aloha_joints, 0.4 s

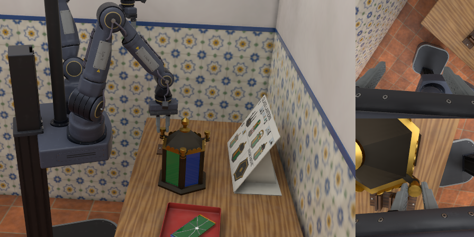R joints -47 25 -52 123 0 40 95, 360 -212 206, 0 0 -100, -99 12 0, 25. L joints -7 -5 -10 87 -21 96 7, 342 349 472, 0 0 -100, 22 -98 0, 110. Torso joints 576. Camera -126 -1804 1040, 30 86 -43, 95 -31 4
[-0.130, -0.085, -0.179, 1.521, -0.366, 1.680, 0.125, 1.00, -0.822, 0.444, -0.909, 2.151, -0.005, 0.691, 1.659, 0.23, 0.576]

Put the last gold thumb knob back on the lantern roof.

[-0.130, -0.085, -0.180, 1.522, -0.365, 1.680, 0.125, 1.00, -0.920, 0.513, -1.047, 2.152, 0.140, 0.695, 2.068, 0.36, 0.576]
